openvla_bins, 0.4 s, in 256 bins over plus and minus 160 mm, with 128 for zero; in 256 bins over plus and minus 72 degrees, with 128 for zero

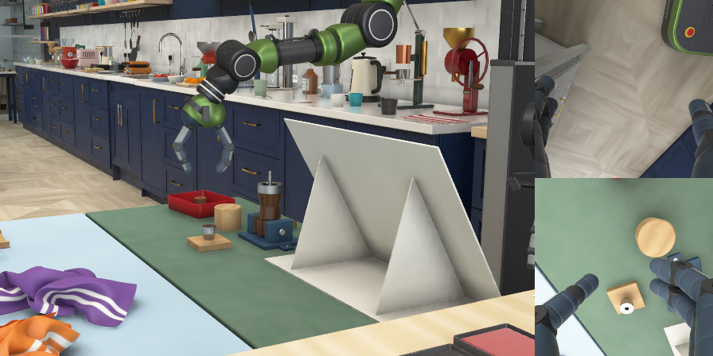R -134 -25 1573, -1 98 19, 98 -3 19, 50, tips 0 -34 145, 12 33 146, -12 33 147. L 493 127 1272, 0 98 18, 62 -14 77, 126, tips 0 75 145, 12 -74 147, -12 -74 147. Base. Camera 1204, 0 -98 -18

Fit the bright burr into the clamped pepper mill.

136 128 67 128 117 126 101 128 128 128 128 128 128 128 128 128 128 128 128 128 128 128 255 128 128 128 128 128 128 128 128 128 128 128 128
